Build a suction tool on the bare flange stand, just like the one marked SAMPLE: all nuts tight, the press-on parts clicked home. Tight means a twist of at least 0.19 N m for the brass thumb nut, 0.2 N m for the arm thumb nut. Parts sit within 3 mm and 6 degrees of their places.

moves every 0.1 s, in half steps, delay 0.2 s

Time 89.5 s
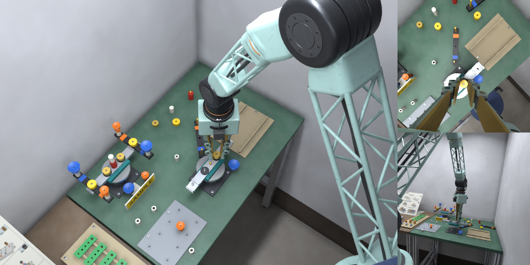C557 R513796424500600500600500494024e552611375

R500500500500582500500
R500500500500582500500
R500500500500582500500
R500500500500582500500
R500500500500584500500
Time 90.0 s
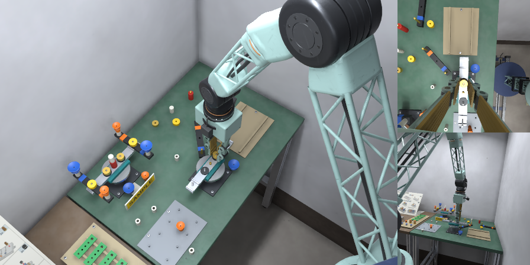C557 R513796424500600500562500422024e552611375

R498500501500584500500
R498500501500582500500
R498500501500582500500
R498500501501582502500
R498500501501582502500
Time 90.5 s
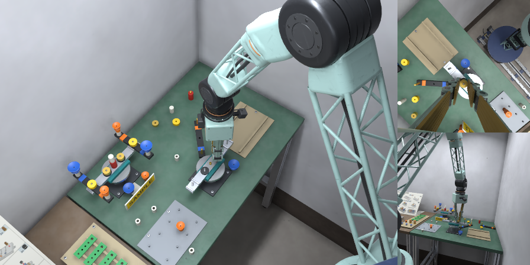C557 R513796423500600500490500400024e552611375

R498500501500584500500
R498500501500584500500
R498498501500582500500
R500498500501582502500
R500498500501582502500
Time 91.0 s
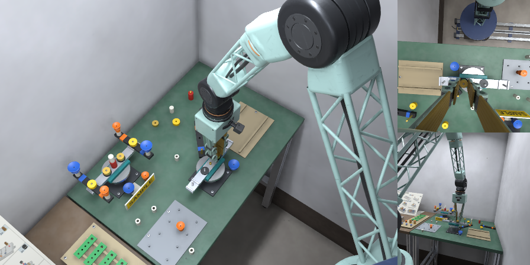C557 R513796423501600500424501436024e551611375

R500498500501584502500
R498498501498582501500
R498498501498582501500
R500498500500582500500
R500498500503584501500
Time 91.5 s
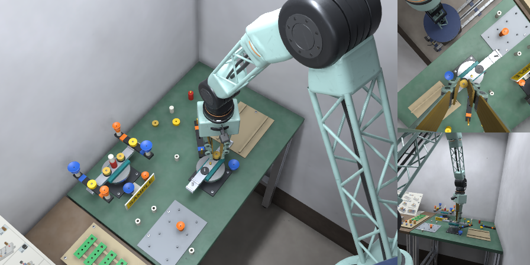C557 R513796423500600500400500499024e552611375

R500498500501584502500
R500498500498582501500
R500498500498582501500
R500498500500582500500
R500500500500582500500
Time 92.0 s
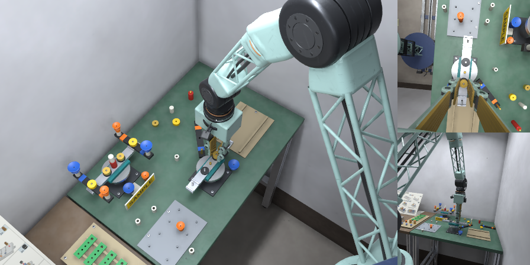C557 R513796423500600500433500574024e552611375

R500500500500584500500
R500498500500584500500
R500498500500582500500
R500498500500582500504
R500498500500582500500
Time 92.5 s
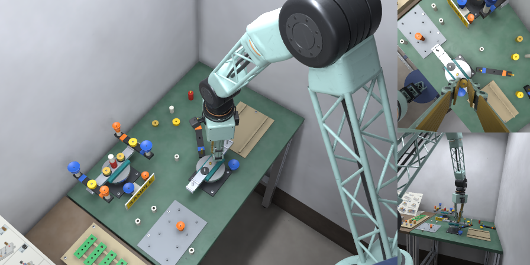C557 R513796423500600500496500600023e552611375

R500498500500564500500
R500498500500538500510
R500498500500518500509
hold
hold
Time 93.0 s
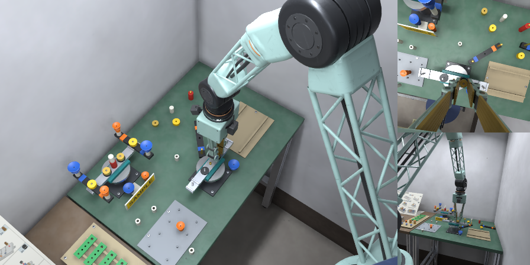C557 R513796424500600500554500584023e552611375

R500500500500498500500
R500502500500472500500
R500502500500440500500
R500500500500422500500
R500500500500420500500
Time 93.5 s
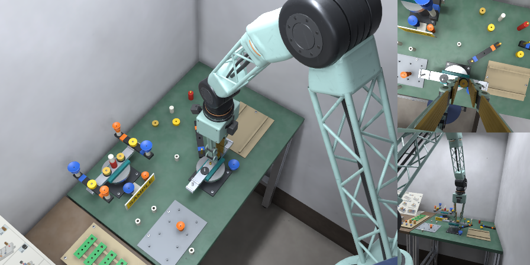C557 R513796424500600500545500589032e552611375

R500500500500420500500
R500500500500420500500
R500500500500418500500
R500500500500418500500
R500500500500420500500
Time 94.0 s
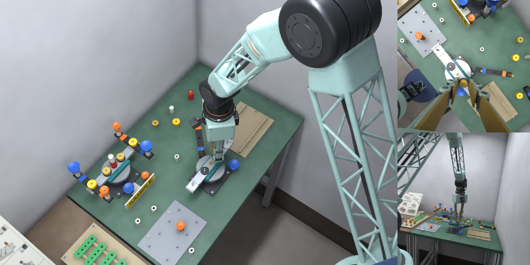C557 R513796424500600500472500596032e552611375

R500500500500420500500
R500500500500420500500
R500500500500418500500
R500500500500416500500
R500500500502416499500
